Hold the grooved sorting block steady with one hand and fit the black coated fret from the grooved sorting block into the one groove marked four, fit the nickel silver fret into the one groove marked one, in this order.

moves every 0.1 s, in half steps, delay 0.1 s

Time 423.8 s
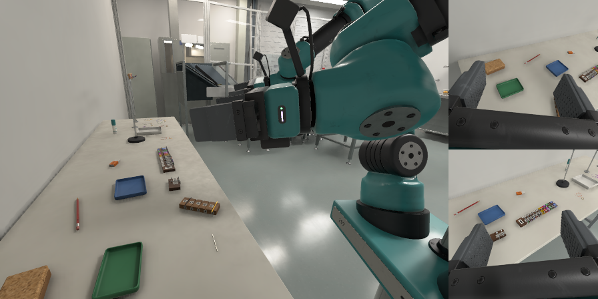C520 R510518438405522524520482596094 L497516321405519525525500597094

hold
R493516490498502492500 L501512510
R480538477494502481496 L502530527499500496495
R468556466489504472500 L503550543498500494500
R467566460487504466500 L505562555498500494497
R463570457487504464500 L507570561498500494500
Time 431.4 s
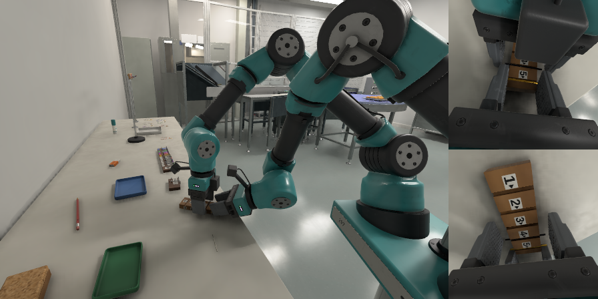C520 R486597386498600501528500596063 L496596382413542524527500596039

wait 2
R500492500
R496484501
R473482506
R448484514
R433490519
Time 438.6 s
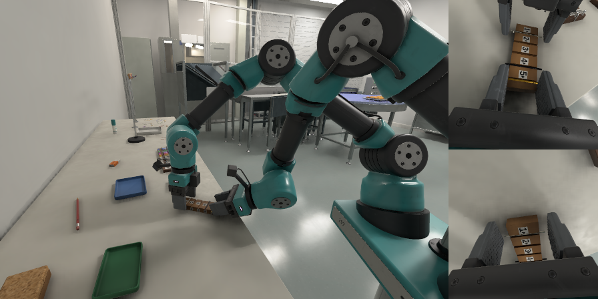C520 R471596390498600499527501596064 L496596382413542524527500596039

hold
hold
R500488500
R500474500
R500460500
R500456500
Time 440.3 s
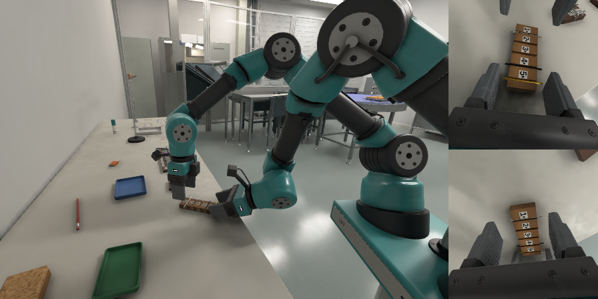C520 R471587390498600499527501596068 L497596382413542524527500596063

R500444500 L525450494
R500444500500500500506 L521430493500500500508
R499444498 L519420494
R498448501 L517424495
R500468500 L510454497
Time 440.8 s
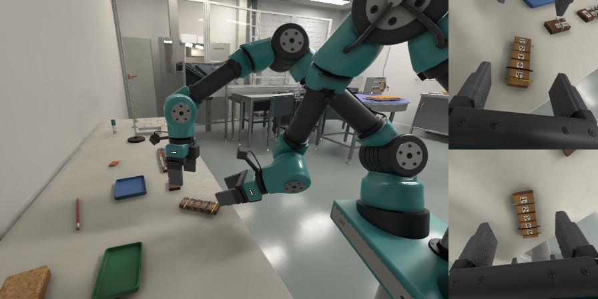C520 R471573390498600499527501596080 L503581380413542524527500596080

hold
hold
L500500500
hold
hold
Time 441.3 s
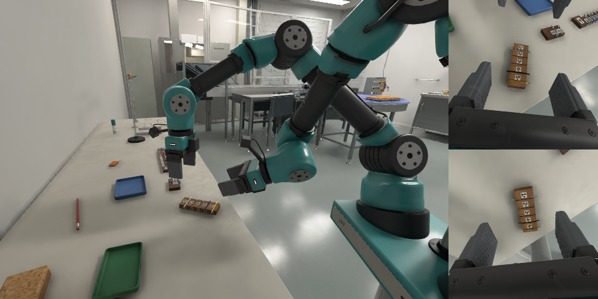C520 R471569390498600499527501596080 L504575380413542524527500596080

hold
hold
hold
hold
hold
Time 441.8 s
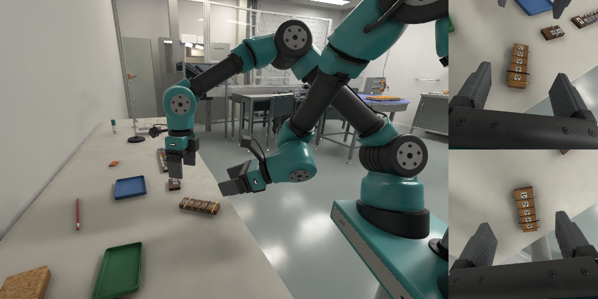C520 R471569390498600499527501596080 L504575380413542524527500596080

done
